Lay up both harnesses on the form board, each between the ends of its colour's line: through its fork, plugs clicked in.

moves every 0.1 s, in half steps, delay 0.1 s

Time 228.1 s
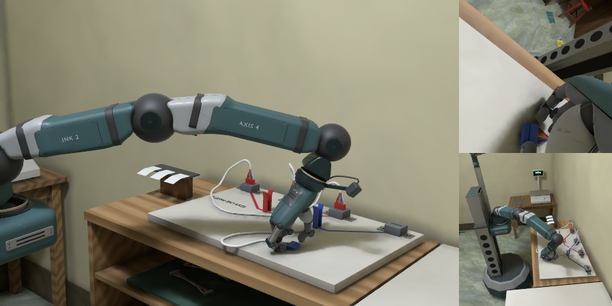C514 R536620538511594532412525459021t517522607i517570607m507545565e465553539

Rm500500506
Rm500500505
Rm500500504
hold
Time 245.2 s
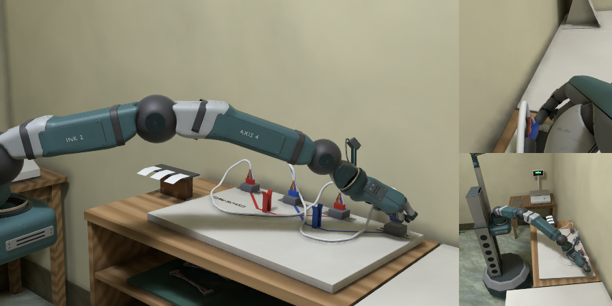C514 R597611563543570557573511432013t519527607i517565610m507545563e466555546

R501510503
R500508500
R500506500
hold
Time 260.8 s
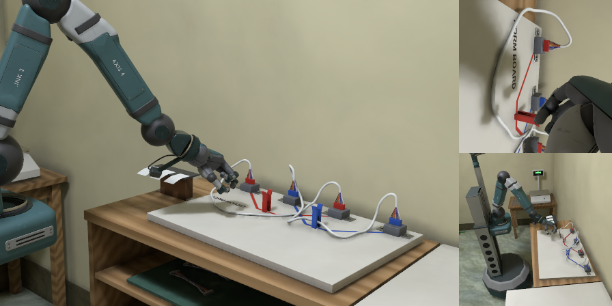C514 R507606586565570470541500591011t517528607i518565608m506543574e413497553

R515548505
R509546504
R503538504
R501528503t500505500i500495500
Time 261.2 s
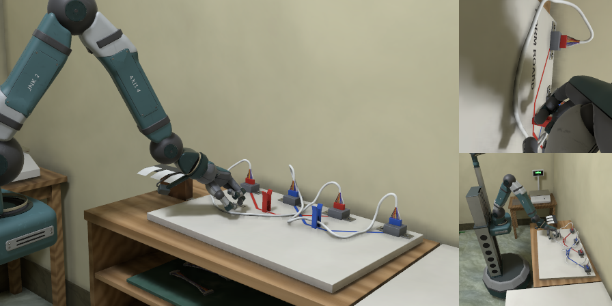C514 R511617587565570470541500591011t517528607i518565608m506543574e423502558

R499516502
Ri501495500
R498500499500500500500i501495500
Rt501501500i501495500
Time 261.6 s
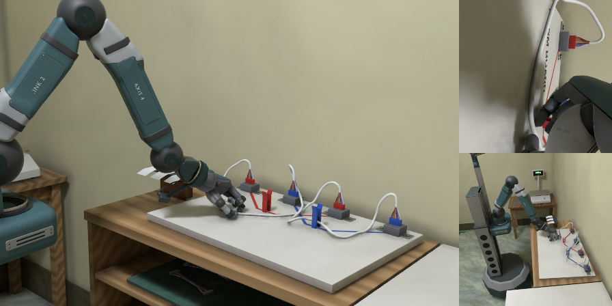C514 R511620587566569470541500591005t517533607i518561608m506543574e426504559

Rt501502500i501495500
Rt500503500i500495500
Rt500503500i500495500
Rt500503500i500495500
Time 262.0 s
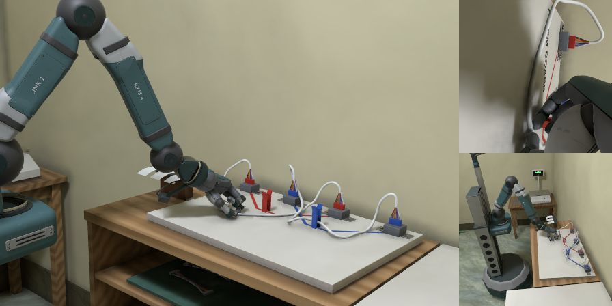C514 R511620587566569470541500591000t518534607i519556608m506543574e426504559

Rt500503499i501495499
Rt500503500i501495499
Rt500505499i501495498
Rt500501499i500498499
Rt501504497i501495497m500500498
Rt501507496i502493496m500500497
Rm500500497
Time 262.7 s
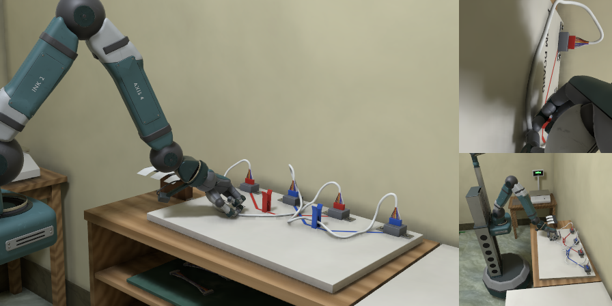C514 R511620587566569470541500591000t518537607i519552609m506543574e426504559

Rm500500497
Ri499493495m500500497
Rm500500497
Rm500500497
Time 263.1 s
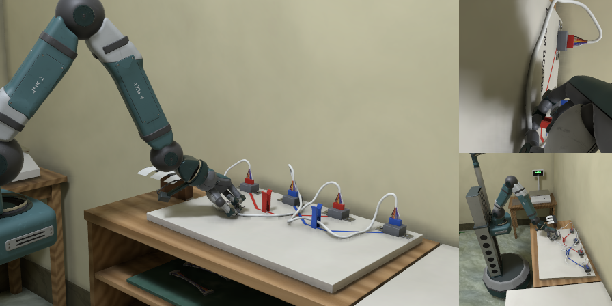C514 R511620587566569470541500591000t518537607i521552609m506543570e426504559

Rm500500497
R501500498m500500497
R497488496m500500497
R496470494501502503500
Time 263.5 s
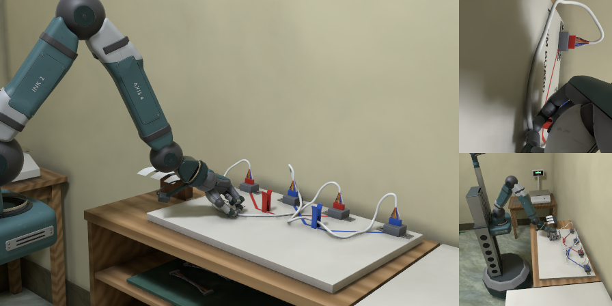C514 R510620587566569470541500591000t518537607i519552608m507543566e426504559

R500448496507508508500t500505497i501494497m500501498
R506436501511512514500t500504498i501496498m500501499
R517440511515516520500m500501501
R527452518517518524500m500500502
